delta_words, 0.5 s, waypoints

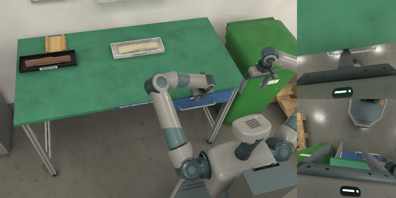R 645 1186 994, 0 100 -1, -97 -1 -24, 127. L 371 1390 1057, -6 97 24, 97 0 24, 0. Base. Camera 2195, 4 80 60, 100 -5 0

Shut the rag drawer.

R right 0 tipaway 0 open 1 L left 1 up 1 away 6 tipaway 0 B500500500
